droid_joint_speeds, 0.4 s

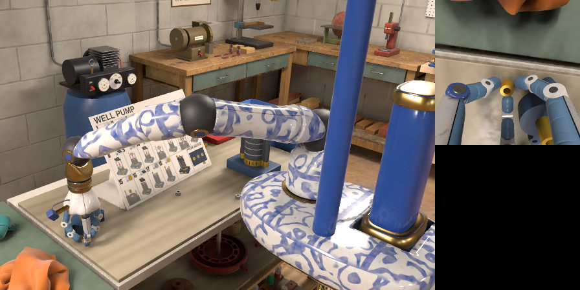R joints -68 73 -44 61 48 63 46, 469 444 31, 0 -1 -100, 93 -37 0, 25, tips 0 -20 146, 18 10 147, -18 11 147. Torso joints 578. Base. Camera -420 961 737, 60 -70 -40, -75 -66 4

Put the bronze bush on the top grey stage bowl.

[0.00, 0.01, 0.00, -0.01, 0.00, 0.00, 0.00, 0.99, 0.000, 0.008, 0.000, -0.010, -0.005, -0.002, 0.009, -0.007, -0.002, 0.000, 0.000, 0.000, 0.000]
